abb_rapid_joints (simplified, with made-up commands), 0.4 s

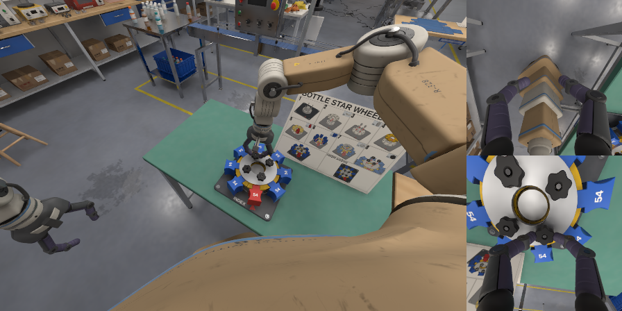R joints 95 25 -111 91 -70 4 105, 409 -217 114, 0 1 -100, 61 79 0, 24, tips 0 -20 144, 0 21 145. L joints 107 58 -117 130 -75 -2 -55, 289 347 152, 0 0 -100, 83 -56 0, 47, tips 0 32 146, 0 -32 146. Torso joints 581. Base. Head -17 54. Camera 88 -20 620, 55 -17 -82, -30 -95 0
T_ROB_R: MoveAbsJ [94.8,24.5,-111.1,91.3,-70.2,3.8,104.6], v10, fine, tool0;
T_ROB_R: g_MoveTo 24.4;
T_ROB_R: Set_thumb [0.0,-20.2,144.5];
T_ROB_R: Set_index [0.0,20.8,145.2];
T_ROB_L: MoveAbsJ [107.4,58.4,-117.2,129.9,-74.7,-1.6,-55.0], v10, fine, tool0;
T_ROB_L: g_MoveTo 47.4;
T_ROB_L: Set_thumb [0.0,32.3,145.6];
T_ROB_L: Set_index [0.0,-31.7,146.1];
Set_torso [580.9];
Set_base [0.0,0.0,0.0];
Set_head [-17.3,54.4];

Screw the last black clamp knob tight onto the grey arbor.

T_ROB_R: MoveAbsJ [93.4,25.2,-109.1,91.7,-71.7,2.0,152.8], v20, fine, tool0;
T_ROB_R: g_MoveTo 9.8;
T_ROB_R: Set_thumb [0.0,3.7,133.5];
T_ROB_R: Set_index [0.0,-15.3,126.2];
T_ROB_L: MoveAbsJ [106.7,58.4,-116.8,129.7,-74.7,-2.0,-55.2], v10, fine, tool0;
T_ROB_L: g_MoveTo 47.5;
T_ROB_L: Set_thumb [0.0,32.2,145.6];
Set_torso [583.1];
Set_base [-0.1,-0.2,0.0];
Set_head [-17.2,54.4];
